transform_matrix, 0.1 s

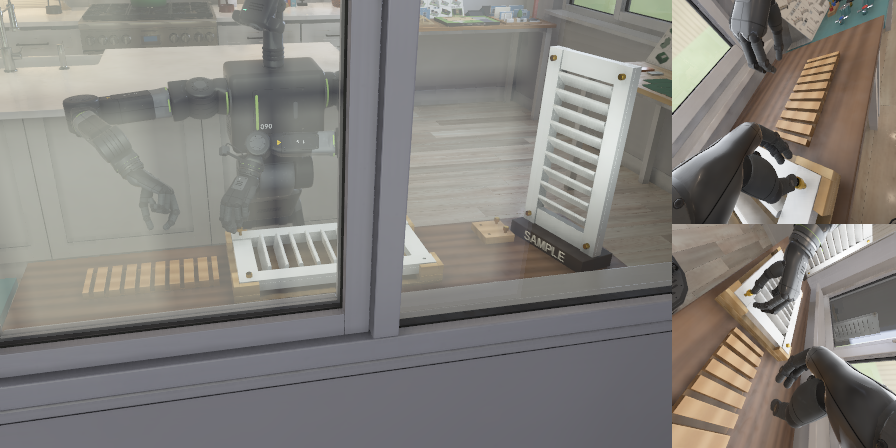R 457 -382 941, 41 -10 -91, 23 97 0, 23, tips 15 28 125, 24 65 125, 6 66 126, -10 40 66, -22 39 59. L 376 -187 874, 0 0 -100, -73 68 0, 21, tips 15 -29 124, 24 -65 125, 7 -65 125, -10 -40 66, -21 -39 59. Base. Camera 1936 -357 1653, -86 25 -45, 27 96 1
right matrix: -0.884 0.225 0.410 0.457 0.204 0.974 -0.096 -0.382 -0.421 -0.001 -0.907 0.941; gripper: 0.023; thumb: 0.015 0.028 0.125; index: 0.024 0.065 0.125; middle: 0.006 0.066 0.126; ring: -0.010 0.040 0.066; little: -0.022 0.039 0.059
left matrix: -0.681 -0.732 -0.003 0.376 -0.732 0.681 -0.002 -0.187 0.004 0.001 -1.000 0.874; gripper: 0.021; thumb: 0.015 -0.029 0.124; index: 0.024 -0.065 0.125; middle: 0.007 -0.065 0.125; ring: -0.010 -0.040 0.066; little: -0.021 -0.039 0.059
base: 0.000 0.000 0.000

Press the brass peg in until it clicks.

right matrix: -0.883 0.225 0.411 0.456 0.203 0.974 -0.098 -0.382 -0.423 -0.003 -0.906 0.942; thumb: 0.014 0.027 0.125; index: 0.024 0.066 0.125; little: -0.021 0.039 0.059
left matrix: -0.681 -0.733 -0.002 0.375 -0.733 0.681 -0.003 -0.184 0.003 -0.001 -1.000 0.862; gripper: 0.022; thumb: 0.015 -0.028 0.125; index: 0.024 -0.064 0.125; ring: -0.010 -0.040 0.065
